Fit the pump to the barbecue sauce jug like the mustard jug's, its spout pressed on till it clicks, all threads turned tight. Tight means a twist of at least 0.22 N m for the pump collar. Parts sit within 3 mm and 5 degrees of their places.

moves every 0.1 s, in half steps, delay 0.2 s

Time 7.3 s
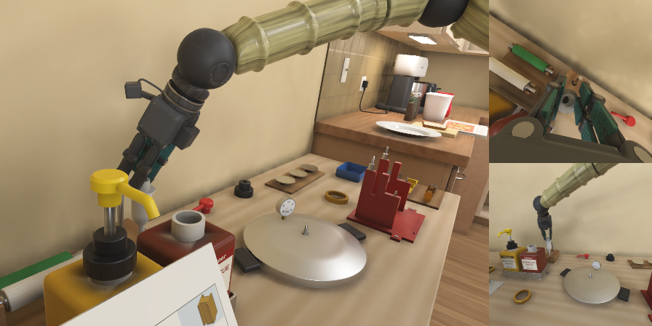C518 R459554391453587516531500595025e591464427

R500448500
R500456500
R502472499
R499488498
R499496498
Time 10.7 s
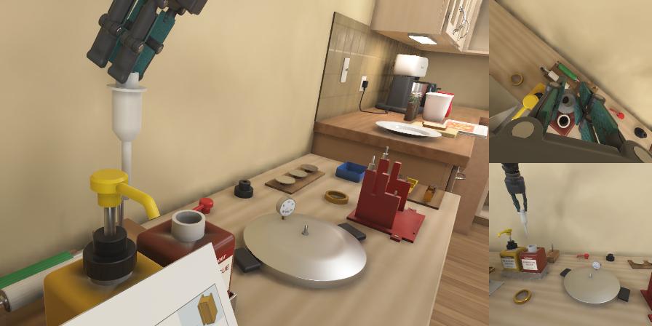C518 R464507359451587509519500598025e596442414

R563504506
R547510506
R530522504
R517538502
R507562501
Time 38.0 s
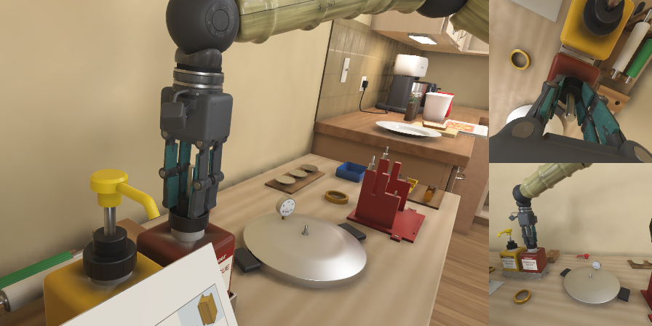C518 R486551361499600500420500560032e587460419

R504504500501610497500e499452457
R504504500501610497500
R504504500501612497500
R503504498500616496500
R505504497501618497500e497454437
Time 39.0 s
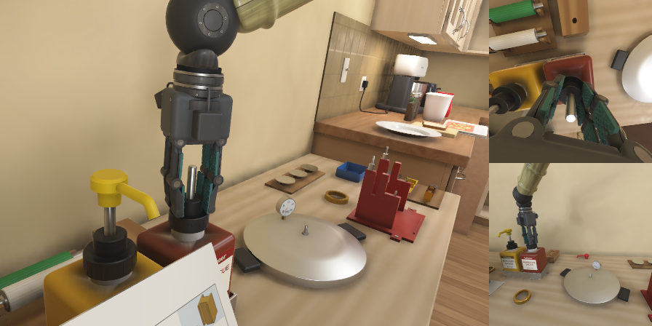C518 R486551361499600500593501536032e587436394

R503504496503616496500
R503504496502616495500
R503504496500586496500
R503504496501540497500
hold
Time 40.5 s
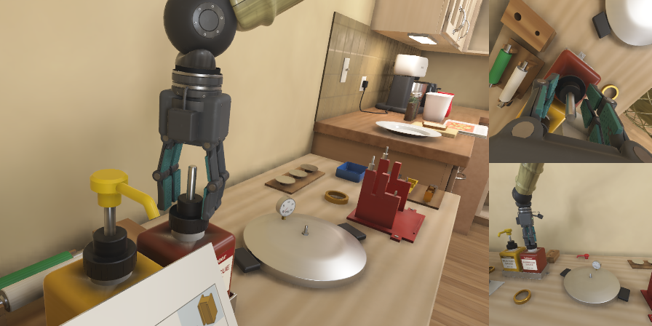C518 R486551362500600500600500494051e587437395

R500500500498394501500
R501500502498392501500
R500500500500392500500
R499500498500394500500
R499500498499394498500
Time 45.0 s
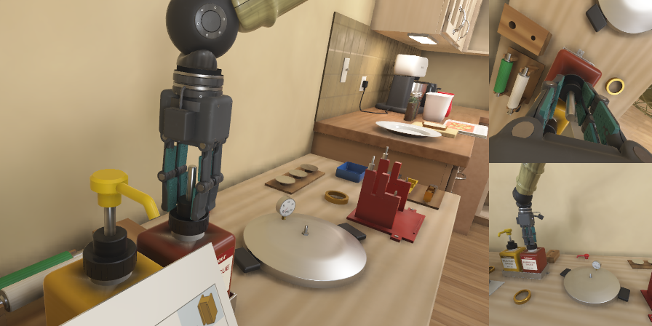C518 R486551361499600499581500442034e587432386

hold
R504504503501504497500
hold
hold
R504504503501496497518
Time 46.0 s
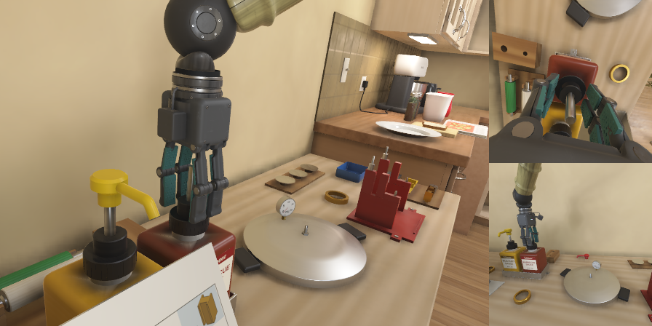C518 R486552361500600500586500450052e587433387

R499498498498388501500
R500500500500388500500e500542557
R500500500500386500500
R500498500498388501500
R500500500497390499500
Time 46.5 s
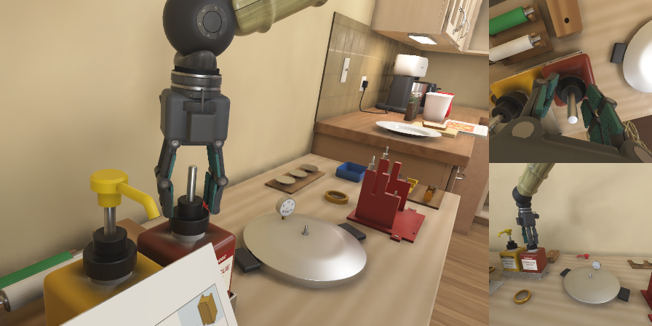C518 R486551361500600501585499553052e587445405

R500500500500392500500
R499502498500392500500e498540533
R499500498500394500500
R500500500498394501500
R501500502497392499500
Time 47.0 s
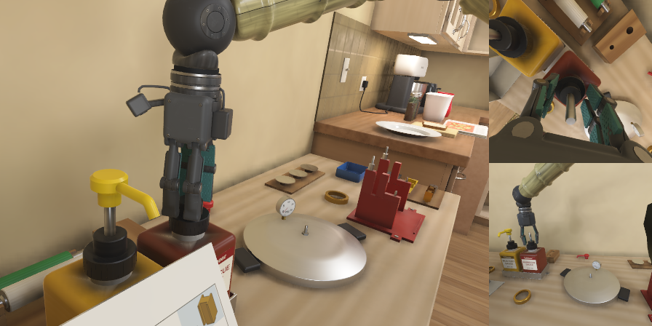C518 R485551361500600501497499600052e586457416

R500500500500392500500
R499500498500394500469
R501500497500422500500
R500500500500464500500
hold
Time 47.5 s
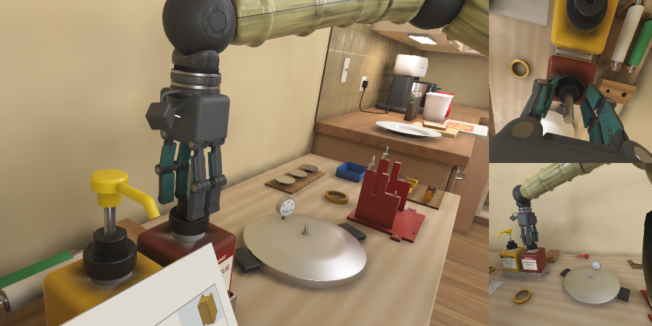C518 R486551361500600500417500556034e586468423

R498500501
R498500501500528500500
R498500501500572500500
R498500501500600500500
R498500501502608499500e502456471
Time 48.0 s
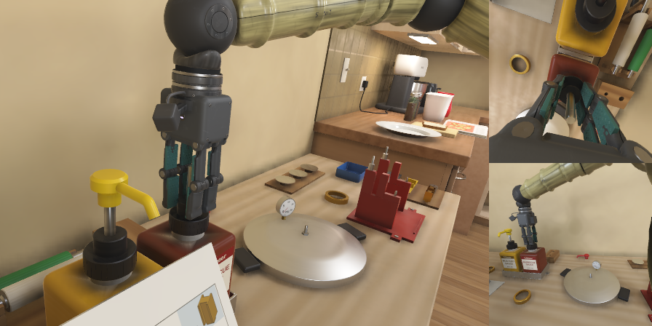C518 R486551361500600500431500572032e586466422

R498500501502610499500
R500502500502610499500
R499502498502608499500
R499502498502608499500e502452458
R499502498502608499500
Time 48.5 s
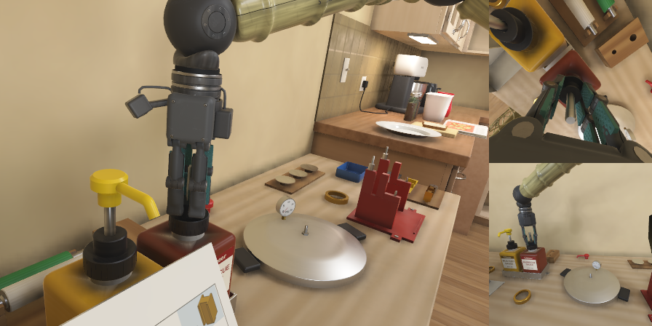C518 R486551361500600500526500596032e586455414

R499502498502610499500
R498502497502612499500
R498502497503614498500e496450436
R498502497503610498500
R498502497503596498500
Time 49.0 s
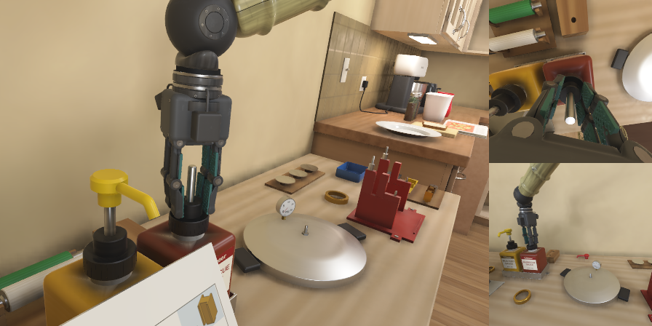C518 R486552362500600499597500524032e587442402

R499502498502582499500
R497502499500564500500e498486476
R497502499500546500500e499500498
R497502499500530500500
R497502499500520500500
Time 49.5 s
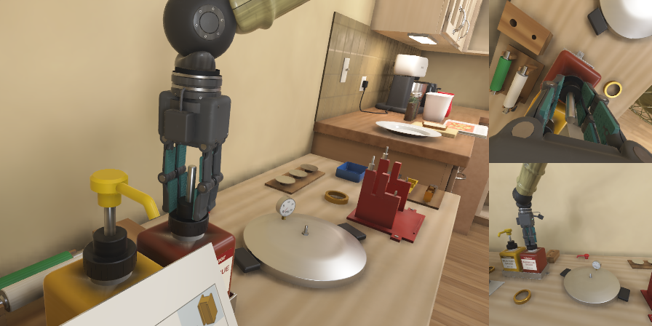C518 R486552361500600500591500459033e586436393

hold
R497502499500508500500
hold
hold
hold
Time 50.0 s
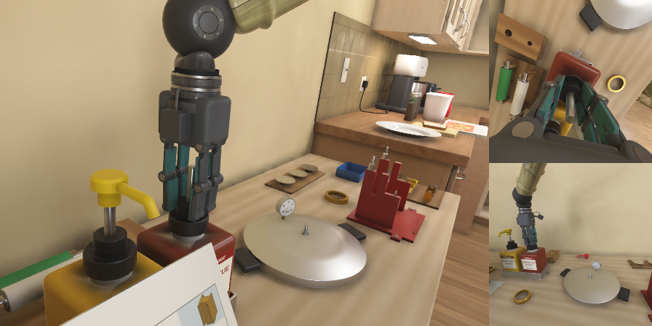C518 R486552361501600500587500452032e586436392

R497502499500538500500
R497502499500572500500
R499502498500568500500
R499502498500550500500
R499502498500532500500
R497502499502520499500
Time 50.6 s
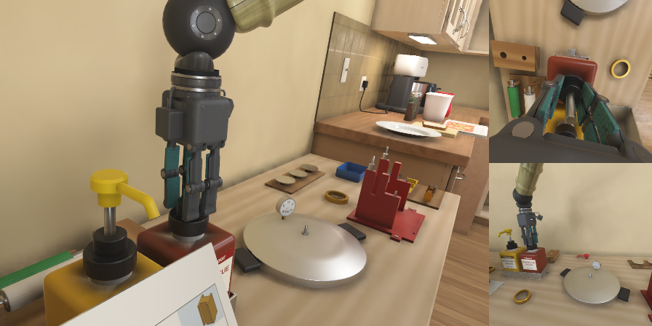C518 R486552361501600500562499421033e586432385

R497502499502512499500
hold
hold
hold
hold
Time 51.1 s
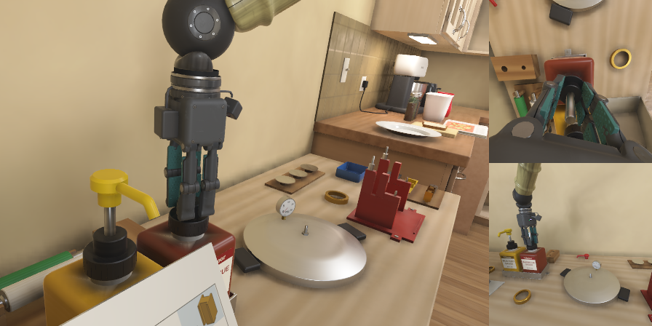C518 R486552361501600500553500415032e586431383

R497502499500504500516
hold
hold
R502498499501502502500
R502484499
R500460500
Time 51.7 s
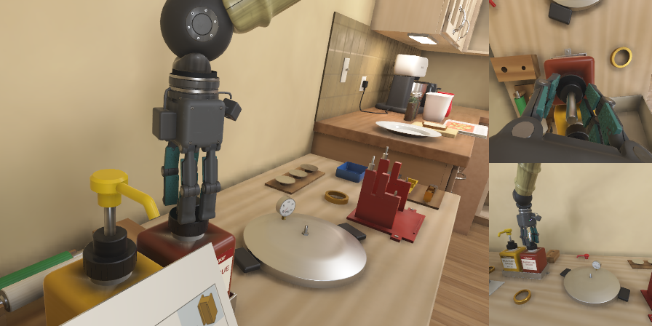C518 R485552361501600500551500414048e585431382

R500438500
R502424499
R501426502
R498440505500498500500
R498458517502496499500
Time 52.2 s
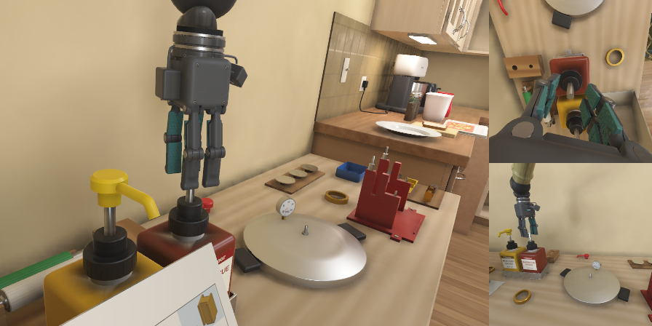C518 R486536361500600501551501414048e592425382

R501474534502492499500
R501490555504488500500
R501504575506482499500
R501518587509478500500
R500532594511474499500
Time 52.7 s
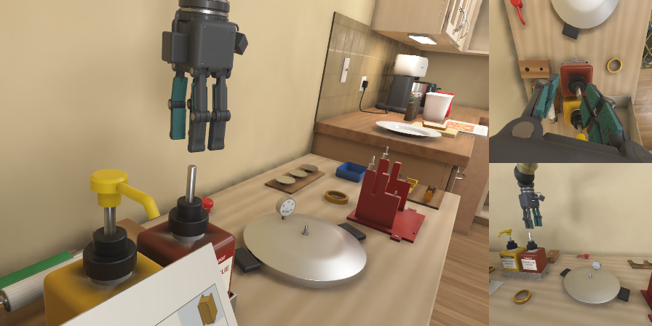C518 R486529371500600503557503418048e595424385

R501540596512470498504
R501546596512468498500
R501548591512466498505
R502548589514466497500
R501548584516466496500
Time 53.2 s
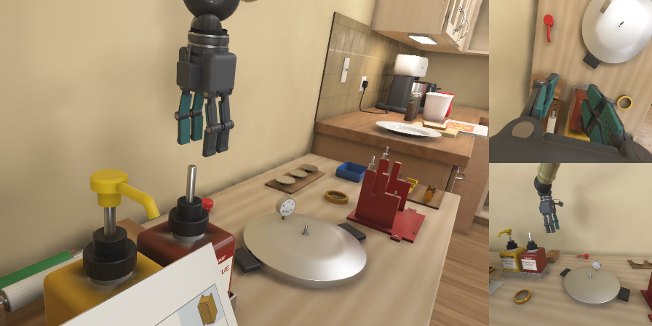C518 R486541400500599514580509440056e595432400

R500550582515466494500
R500554582515468494506
R501556584515468494500
R500558582514468492503
R500560582514468492500e484536520
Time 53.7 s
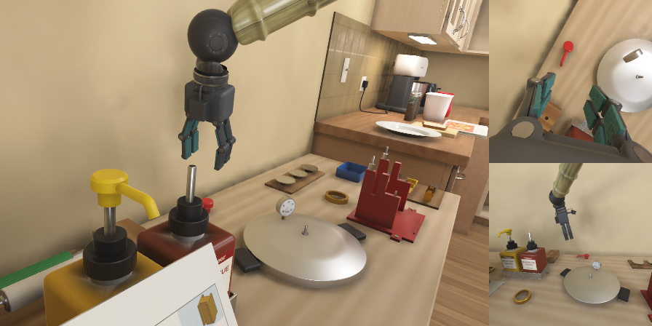C518 R487555424499596527595509470062e593442409

R500562582514470492500
R499564581511474491500
R500560573509478492500
R502554561509482495500
R501544543507488496503
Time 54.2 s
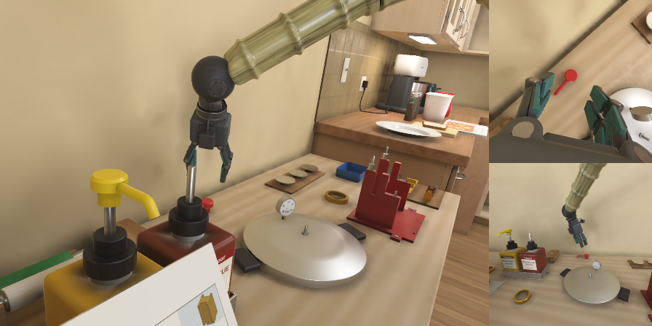C518 R487572446499593537600502496065e588454416

R500536525505492497500
R500534512
R497528504
R500518500
R501508497
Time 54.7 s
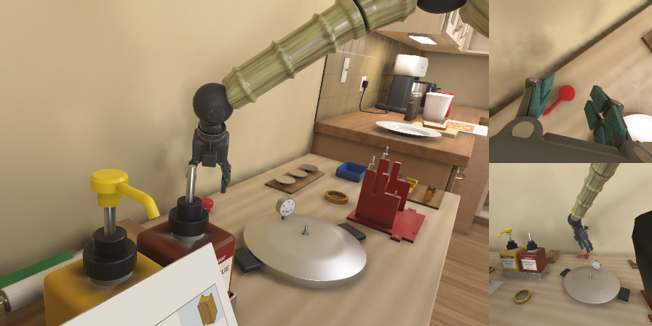C518 R487582453499592540600500503065e586460418

hold
hold
hold
R500498500
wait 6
R499514510500500500496
R496528518500500500494
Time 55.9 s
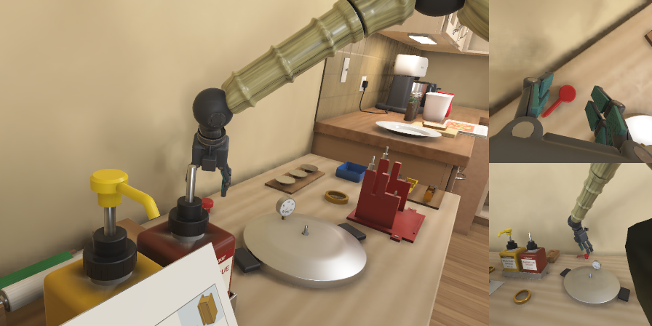C518 R487584453499591540600500503068e585461418

R497536515
R498536505
R500528500
R499518498500500500485
R500512500
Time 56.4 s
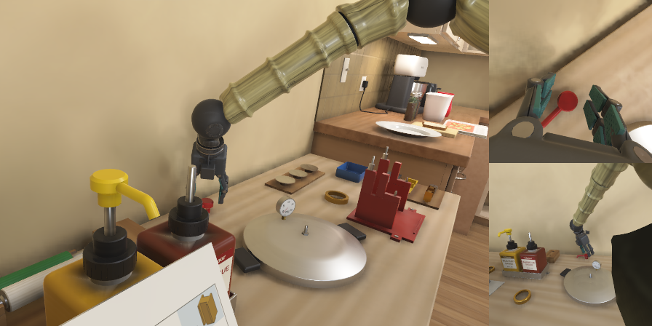C518 R486592456499592540600500503062e583467420

hold
hold
R501498497501500502460
R501500497501500502460
R500500500500500500463
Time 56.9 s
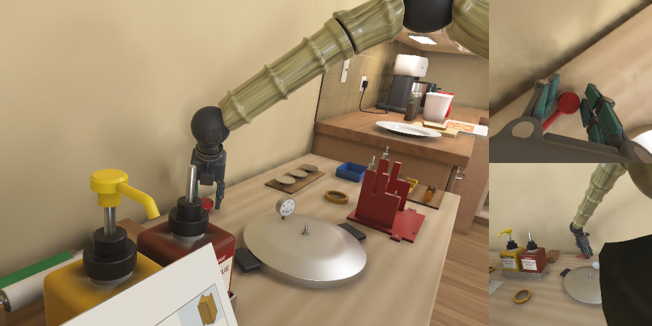C518 R486594456499592540600500503044e582468420

hold
R500496500
R500482500
R499466498
R501464497
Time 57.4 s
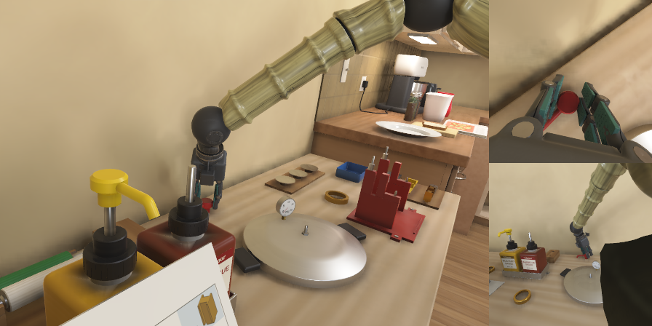C518 R487593456499591540600500503036e583467420

R502472499
R500484500
hold
R500500500
hold
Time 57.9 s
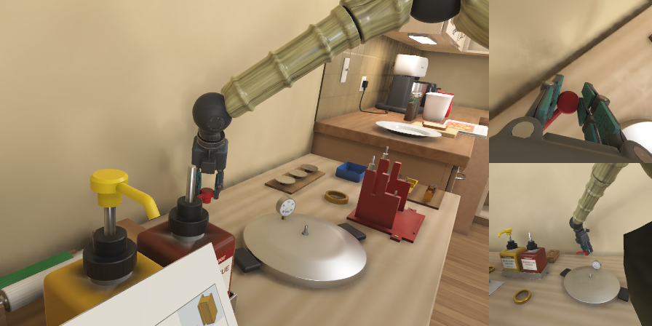C518 R486587456499591540600500503036e585464420

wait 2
R500484479500492500500
R502466458500486500500e510460481
R503448436500480500500e516444475
R504438422500472500500
R505438419500466500500
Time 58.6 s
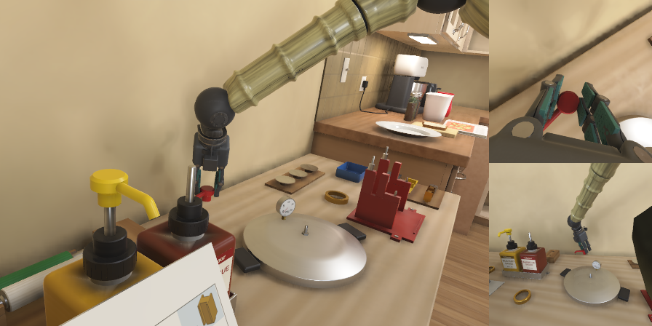C518 R487580448494591540599500513036e587456417

R504440422499464498500
R503442423499464498500
R503444427500466500500
R504446429500464500500
R503448432497464499500
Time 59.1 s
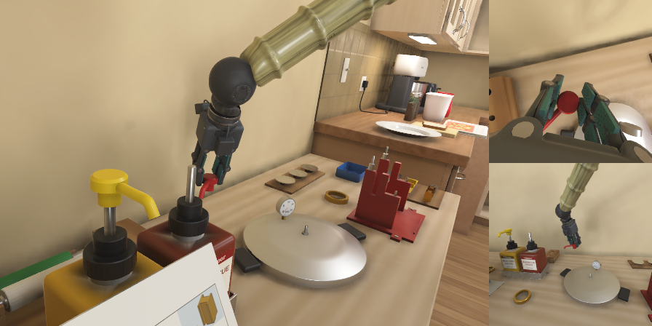C518 R488564426482591537589500545036e596441412

R503448432497464499500
R503450432500464500500
R503450432500464500500
R504452434499464498500
R504452434497464499500
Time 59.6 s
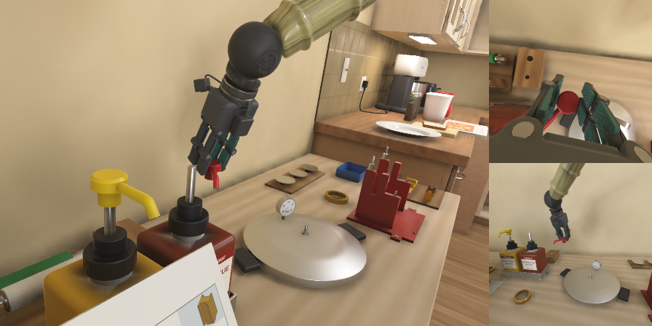C518 R489551409471591530571499570036e604434413

R503450432498464501500
R503448427500464500500
R503448425500464500500
R503448420498464501500
R503448420497466499500
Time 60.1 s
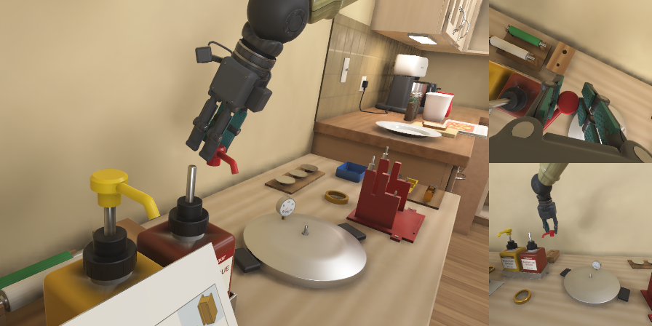C518 R489537389463591518543499590036e612431415

R503450420499468498500
R503456425500472500500
R503468436500480500500
R504480450497486499500e497494490
R501498465497490499500e495498491
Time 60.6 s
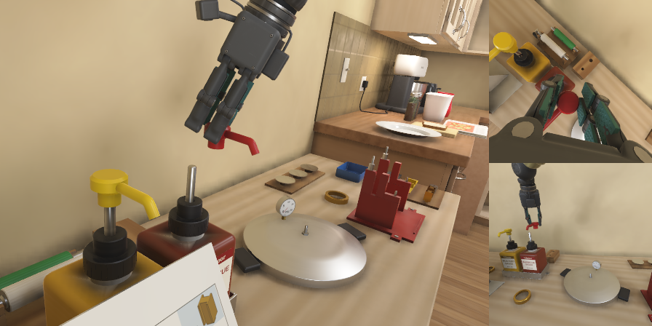C518 R491523367460591507514499599036e614429415

R500512479500494500500e491504496
R500522491
R500522500
hold
R500504500
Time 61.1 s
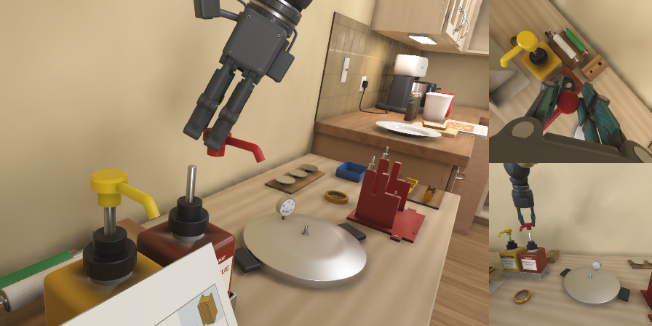C518 R491526362460592504508500600036e613429413

hold
hold
hold
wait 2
R481498499500502500500
R462500498500506500500
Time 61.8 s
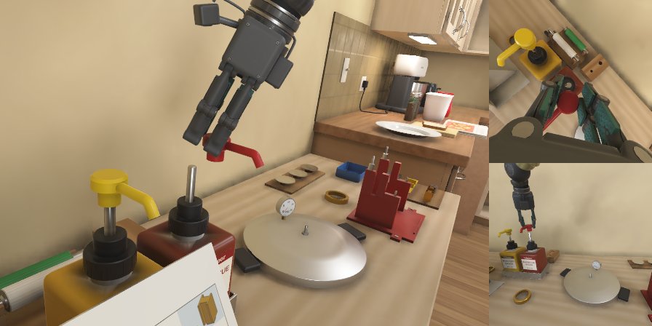C518 R491527362460591504509500600036e612429414

R462510498500506500500
R472516500
R488518500
R498520501
R500522500
